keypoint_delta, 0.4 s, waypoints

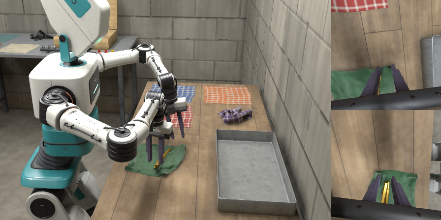R -39 802 1320, 0 100 7, -94 -3 34, 34. L 55 814 1544, 20 98 -2, 97 -20 -10, 34. Base. Camera 876, 0 41 91, 100 0 0

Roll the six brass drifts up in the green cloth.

R503512517505499496499502471 L496516492513493499514499499 B500500500
